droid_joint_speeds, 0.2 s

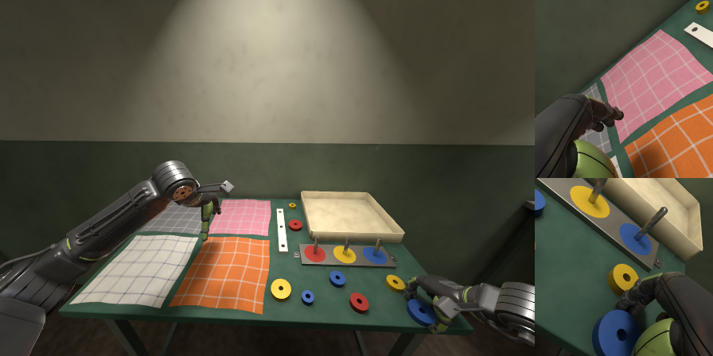R joints 46 96 -62 129 -124 47 -132, 385 -374 815, 0 1 -100, 100 1 0, 58, tips 15 11 124, 24 84 126, 7 83 125, -10 40 66, -21 39 60. L joints 73 41 -51 106 53 -98 49, 534 189 952, 0 0 -100, -100 0 0, 96, tips 15 12 123, 21 -106 124, 4 -106 125, -13 -107 122, -28 -104 102. Torso joints 311. Base. Camera 113 2 1311, 90 4 -44, 4 -100 0

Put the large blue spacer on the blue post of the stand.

[0.00, 0.00, 0.00, 0.00, 0.00, 0.00, 0.00, 0.48, 0.000, 0.016, 0.000, 0.000, -0.016, 0.000, 0.000, -0.016, 0.000, 0.000, 0.000, 0.000, 0.000, 0.000, 0.000, 0.00, 0.00, 0.00, 0.00, 0.00, 0.00, 0.00, 0.00, 0.000, 0.000, 0.000, 0.000, 0.000, 0.000, 0.000, 0.000, 0.000, 0.000, 0.000, 0.000, 0.000, 0.000, 0.000, 0.000, 0.000, 0.000, 0.00]
